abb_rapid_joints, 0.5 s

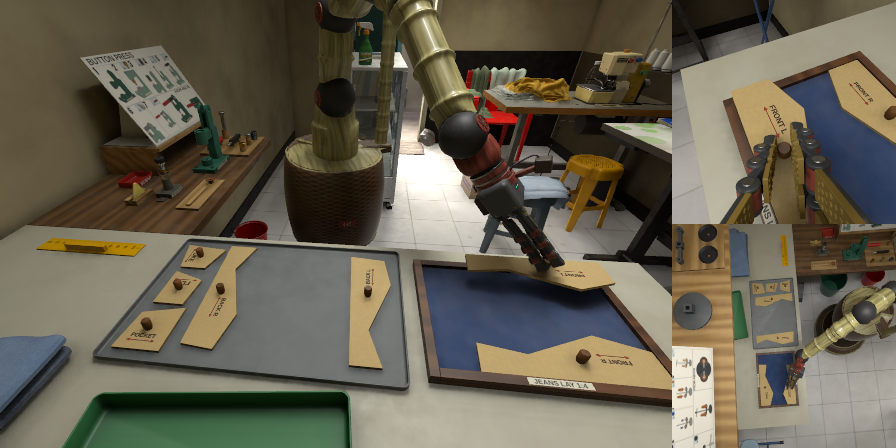R joints -11 3 58 72 72 26 82, 712 252 86, 47 51 -72, 74 -67 0, 14. Torso joints 117. Camera 1080 -238 470, -81 19 -55, 23 97 -1
MoveAbsJ [-11.2,3.0,58.2,72.1,71.8,25.7,81.9], vmax, fine, tool0;
g_MoveTo 13.7;
Set_torso [116.7];

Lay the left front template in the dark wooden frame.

MoveAbsJ [-11.3,3.7,58.9,71.2,72.4,25.6,81.2], vmax, fine, tool0;
g_MoveTo 0.0;
